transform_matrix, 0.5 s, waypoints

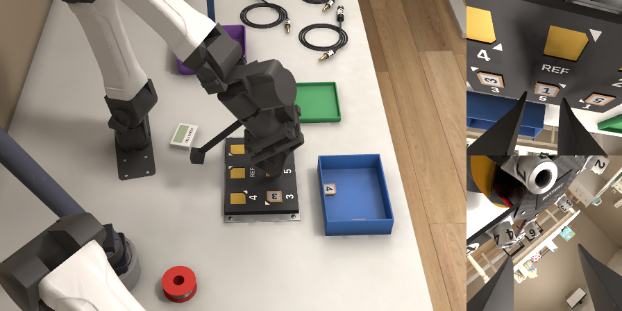R 275 -350 123, 84 34 -42, -8 85 53, 75. L 307 148 32, 53 -10 -84, 18 98 0, 39. Camera 131 -604 877, 9 68 -73, 98 -18 -4
right matrix: -0.534 -0.084 0.841 0.275 0.409 0.845 0.344 -0.350 -0.740 0.528 -0.417 0.123; gripper: 0.075
left matrix: -0.827 0.177 0.534 0.307 0.146 0.984 -0.100 0.148 -0.543 -0.004 -0.839 0.032; gripper: 0.039

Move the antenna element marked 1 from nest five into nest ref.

left matrix: -0.827 0.177 0.534 0.307 0.146 0.984 -0.100 0.148 -0.543 -0.004 -0.839 0.028; gripper: 0.021
